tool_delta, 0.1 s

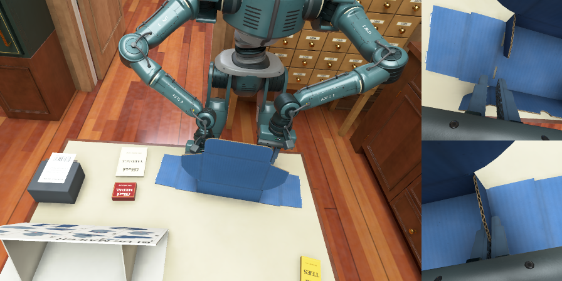R 25 791 554, -5 90 -43, -99 1 13, 2. L 252 707 573, -4 98 -17, -99 -2 13, 14. Base. Camera 809, 6 74 67, 100 -8 0

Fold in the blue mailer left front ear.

R492502512500499500498 L497502500501497500500 B500500500
